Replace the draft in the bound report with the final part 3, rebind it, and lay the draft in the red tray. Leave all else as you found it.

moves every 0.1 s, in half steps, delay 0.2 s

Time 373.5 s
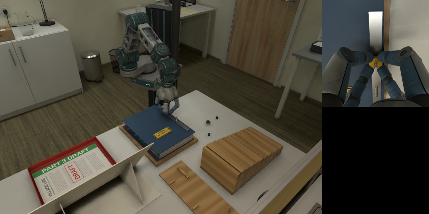C536 R506690500500600500597500474018t500482657i520500657m500519657r482500656e469589550

R504498501500616500500
R504498501500616500500
R504496501500614498500e496500503
R504496499498614498500
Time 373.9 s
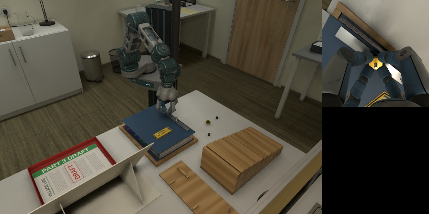C536 R506690500499600500545501411018t500482657i519500657m500519657r482500656e470589550

R504496499498614500500
R504496499500616500500
R504496499500616498500i478499488m499480488r519499489
R504496499498616498500i478499488m499480488r519499489
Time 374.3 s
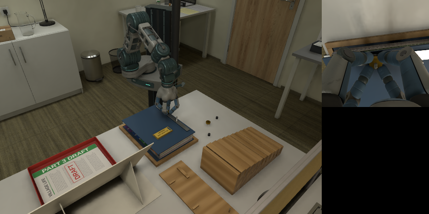C536 R506690500500600500465500406018t500482657i519500657m500519657r482500656e470588550

R504496499498614500500i478499488m499480488r519499489
R502496498500614500500i478499488m498479488r519499489
R502496498500616500500i478499488m498479488r518499489
R502496498500616500500i478499488m498479488r518499489
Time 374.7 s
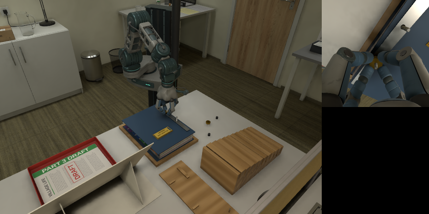C536 R506690500500600500407500463018t500482657i519500657m500519657r482500656e471587551

R502496500500616500500i478499488m498479489r518499490e498498500
R502496500498608500500t500511495i483499492m499484492r514499493
R500496500498568500500t500504498i494500497m499494497r505500498
R500496500500516500500t500499500i501500500m500501500r499500500
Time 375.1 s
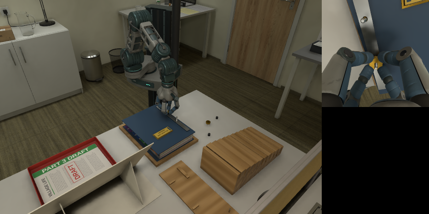C536 R506690500500600501410500544018t500482657i520500657m500519657r482500656e472587550

R500496500500456500500t500497500i503500500m500503500r497500500
R500496500500412500500t500495500i504500500m500505500r495500500
R500498500500388500500t500492500i506500500m500507500r493500500
R498500500500384500500t500494500i506500500m500507500
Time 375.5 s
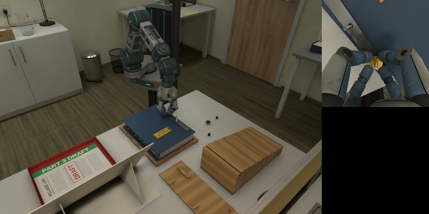C536 R506690500500600500419500559023t500480657i522500658m500522657r480500657e472586551

R498502500500384500500i503500500m500503500r496500501
R500500500500386500500m500499500
R500500500500386500500i499500500m500498500
R500500500500384500500
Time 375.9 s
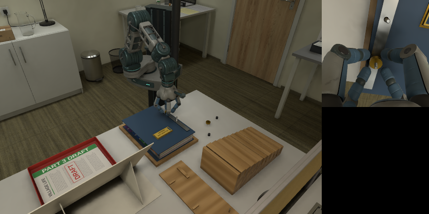C536 R506690500500600500402500481037t500473657i528500658m500528657r474500657e471587551

R500500500500384500500
R500500500500386500500
R500500500500386500500
R500500500500384500500
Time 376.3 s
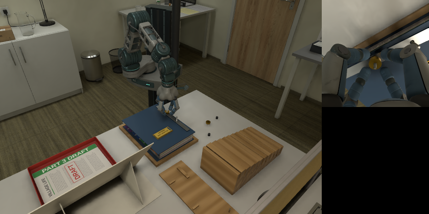C536 R506690500500600500448500415035t500473657i527500658m500527657r473500657e470587551

R500500500500384500500e492510502
R498500500500386500500
R498500500500386500500
R502500500500384500500
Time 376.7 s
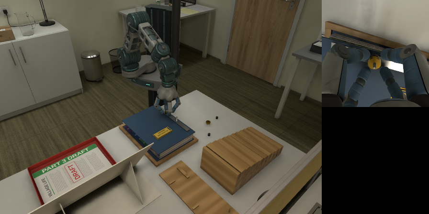C536 R506690500500600500528500404035t500473657i527500658m500527657r473500657e470589551

R502500500500384500500
R498498500500386500500
R498500502500386500500
R500500502498386500500
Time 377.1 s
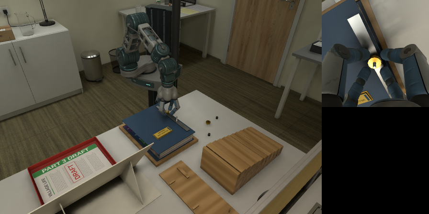C536 R506690500500600500590500456035t500473657i527500658m500527657r473500657e469590550

R502500500498384500500
R500500500500384500500
R500500500500386500500
R500500500500386500500
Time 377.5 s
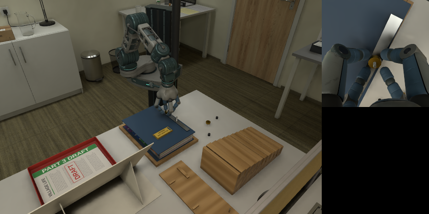C536 R506690500500600500593500537035t500473657i527500658m500527657r473500657e469590551

R500498500500384500500
R500500500500384500500
R500500500498386500500
R500500500498394498500
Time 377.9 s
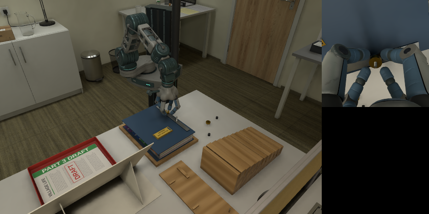C536 R506690500500600501535499594035t500473657i527500658m500527657r473500657e469590551

R498498500500432500500
R498500500500472500500
hold
hold
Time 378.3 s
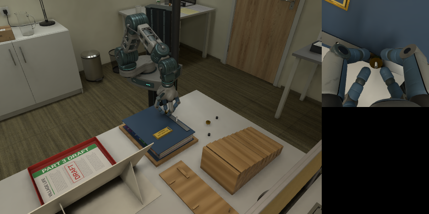C536 R506690500500600500466500594035t500473657i527500658m500527657r473500657e468590551

hold
R500500500500502500500t500510500i494500500m500490500r510500500
R500500500500504500500
R500500500500504500500t500505500m500495500r505500500
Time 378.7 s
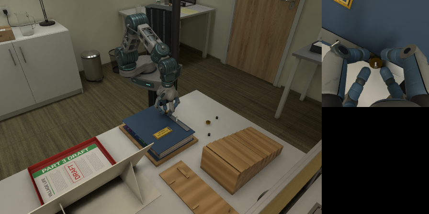C536 R506690500500600500464500593035t500473657i527500658m500526657r473500657e468590551

R500500500500510500500i494500500r504500500
R500500500500546500500t500505498i494500497m500493497r506500497
R500500500500586500500t500511495i486500493m500485493r515500493e498504500
R500500500500608500500t500515493i480500489m500478489r521500489
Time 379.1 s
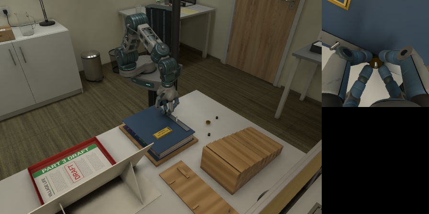C536 R506690500500600500471500596024t500479658i522500658m500521658r480500658e468590551

R500498500500614500500t500515492i478500488m500477487r522500488
R500498500500614500500
R500498502500614500500
R500498502500616500500
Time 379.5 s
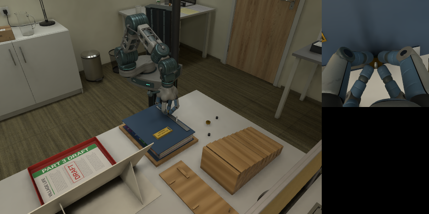C536 R506690500500600500546500589018t500482657i520500657m500519657r483500657e468591551

R500498502502616500500
R500498502502616500500
R500498502500614500500
R502498502500614500500
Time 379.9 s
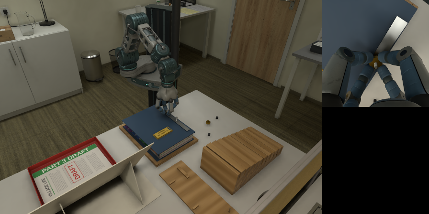C536 R506690500500600500597500526018t500482657i520500657m500519657r483500657e469590551

R502498502500616500500
R502498502500616500500
R502498502500616500500e500502500
R502498502500614500500
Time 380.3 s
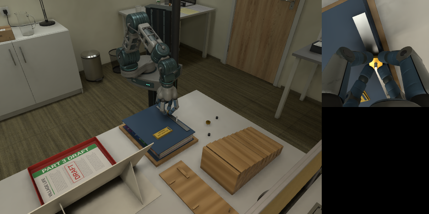C536 R506690500500600500584500445018t500482657i520500657m500519657r482500657e469589551

R504498501500614498500
R504498499500616498500
R504498499500616498500
R504498499500614500500
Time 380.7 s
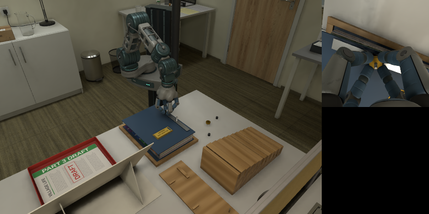C536 R506690500500600500516500401018t500482657i520500657m500519657r482500657e470589551

R504498499500614500500
R504498499500616500500
R502498500500616498500
R502498498498616498500
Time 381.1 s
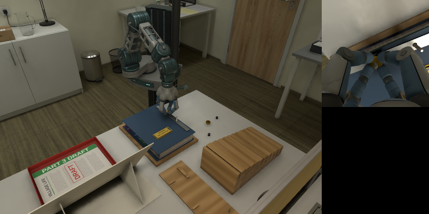C536 R506690500499600500438500422018t500482657i520500657m500519657r482500657e471588550

R502498498498616500500
R502498498500616500500e500502500
R502500498500614500500
R502498498500614500500
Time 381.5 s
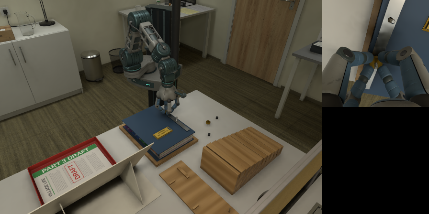C536 R506690500500600500400500494018t500482657i520500657m500519657r482500657e472587550

R502498498500608500500t500510495i484500492m500483491r517500491
R500498500498568500500t500503498i494500497m500494497r506500497
R500498500498518500500t500499500i501500500m500501500r499500500
R500498500500456500500t500497500i503500500m500503500r497500500
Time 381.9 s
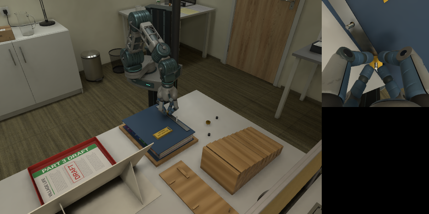C536 R506690500500600501424500565019t500482657i520500657m500519657r482500657e472587550

R500498500500410500500t500495500i505500500m500505500r495500500
R500500500500388500500t500493500i506500499m500506499r492500499
R500500500500386500500i505500500m500506500r492500500
R498500500500386500500i502500500m500503500r495500500
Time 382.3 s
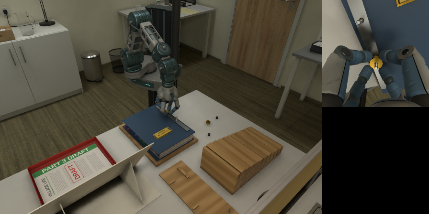C536 R506690500500600500405500533027t500477657i524500657m500523658r478500657e472587551

R498500500500384500500r499500500
R500500500500384500500
R500500500502386500500m500499500r501500500
R500500500502386500500
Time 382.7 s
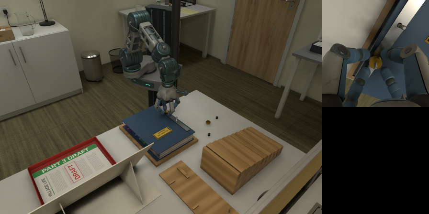C536 R506690500500600500412500452036t500473657i527500657m500527657r473500657e471587551

R500500500500384500500
R500500500500384500500
R498500500500386500500
R498500500500386500500
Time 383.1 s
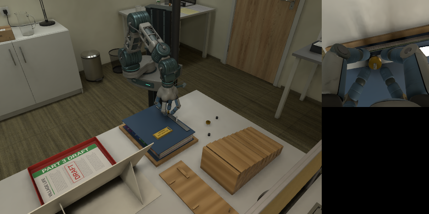C536 R506690500500600500477500403035t500473657i527500657m500527657r473500657e471588550

R500500500500384500500e492508502
R502500500500384500500
R500500500500386500500
R500500500500386500500
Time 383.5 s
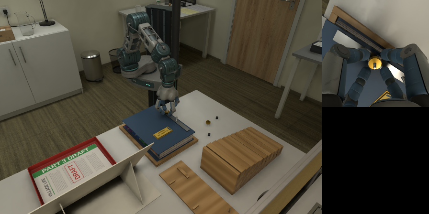C536 R506690500500600500556500417035t500473657i527500657m500526657r473500657e470589551

R500500500500386500500
R500500500500384500500
R500500500500384500500
R500500500500386500500
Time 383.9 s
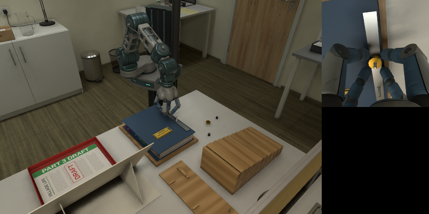C536 R506690500500600500599500486035t500473657i527500657m500526657r473500657e469590551

R498500500500386500500
R500500500500384500500
R500498500500384500500
R500498500500386500500
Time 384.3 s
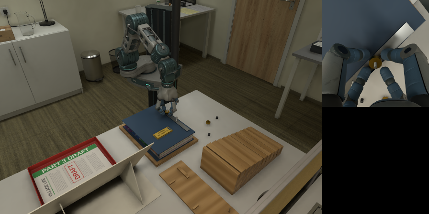C536 R506690500500600500577500564035t500473657i527500657m500526657r473500657e469590551

R500500502500386500500
R500500502500384500500
R500500500500392500500
R500500498500432498500
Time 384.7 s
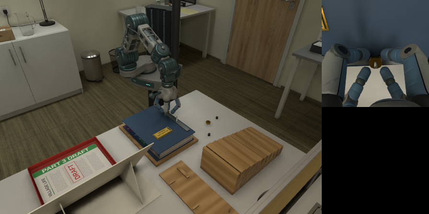C536 R506690500500600501504499600035t500473657i527500657m500526657r473500657e469591551

R500500500500474498500
hold
hold
hold
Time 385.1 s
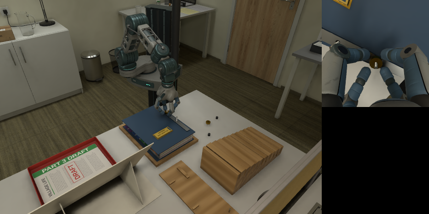C536 R506690500500600501464500593035t500473657i527500657m500526657r473500657e468591551

R500500498498502500500t500510500i490500500m500490500r510500500
Rt500502499i495500498m500495498r505500498
R500500500500504502500t500503500i496500500m500496500r503500500
R500500500500512500500t500504500m500500499r504500500
R500500500500546500500t500503501i501500501m500501501r503500501e494506503
